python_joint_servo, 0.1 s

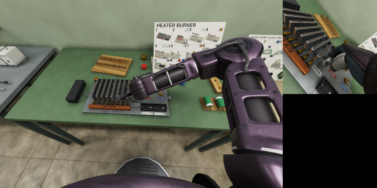R joints 98 15 -115 118 44 -69 103, 449 62 79, 3 2 -100, 96 27 3, 6, tips 15 34 103, 20 54 104, 3 51 103, -9 34 56, -18 33 50. Torso joints 641. Base. Camera 125 3 533, 59 4 -81, 6 -100 0
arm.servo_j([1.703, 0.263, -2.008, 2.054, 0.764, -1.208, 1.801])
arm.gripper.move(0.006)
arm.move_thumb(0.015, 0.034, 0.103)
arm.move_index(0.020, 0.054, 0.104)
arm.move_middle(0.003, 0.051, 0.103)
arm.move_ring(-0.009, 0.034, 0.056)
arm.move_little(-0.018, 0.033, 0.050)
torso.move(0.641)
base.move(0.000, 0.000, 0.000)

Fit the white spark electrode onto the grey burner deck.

arm.servo_j([1.694, 0.261, -2.014, 2.048, 0.752, -1.207, 1.800])
arm.gripper.move(0.000)
arm.move_thumb(0.015, 0.047, 0.097)
arm.move_index(0.018, 0.045, 0.102)
arm.move_middle(0.003, 0.045, 0.100)
arm.move_ring(-0.009, 0.034, 0.055)
arm.move_little(-0.017, 0.033, 0.050)
